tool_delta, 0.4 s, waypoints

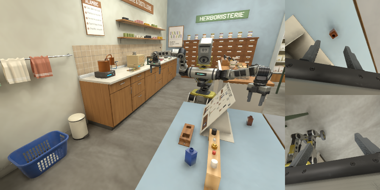R 144 310 1587, 0 100 0, -78 0 63, 110. L 752 387 840, 0 100 0, 33 0 -94, 62. Base. Camera 563, -1 35 94, 100 3 0

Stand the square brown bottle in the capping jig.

R500500500 L500508566499499507501 B500500500
